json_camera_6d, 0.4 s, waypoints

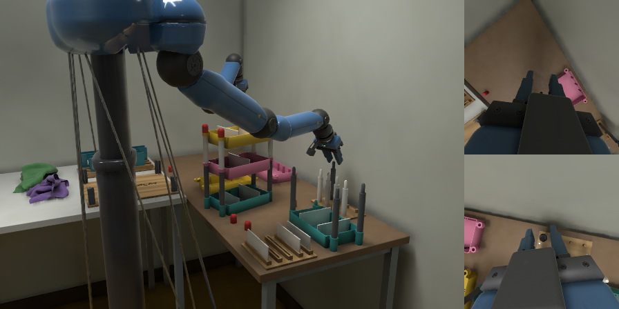R 407 20 1645, 42 67 62, 71 18 -68, 34. L 39 -260 2090, 13 82 56, 93 9 -35, 34. Base. Camera 636, -1 -96 -27
{"right": {"position": [0.407, 0.020, 1.645], "rotation": [0.564, -0.724, 0.398, 0.712, 0.181, -0.679], "gripper": 0.034}, "left": {"position": [0.039, -0.260, 2.090], "rotation": [0.335, -0.569, 0.751, 0.933, 0.089, -0.349], "gripper": 0.034}, "base": [0.000, 0.000, 0.000]}

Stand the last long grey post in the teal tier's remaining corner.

{"right": {"position": [0.407, 0.038, 1.650], "rotation": [0.563, -0.724, 0.397, 0.712, 0.181, -0.679], "gripper": 0.034}, "left": {"position": [0.038, -0.260, 2.090], "rotation": [0.335, -0.570, 0.751, 0.933, 0.089, -0.349], "gripper": 0.034}, "base": [0.000, 0.000, 0.000]}
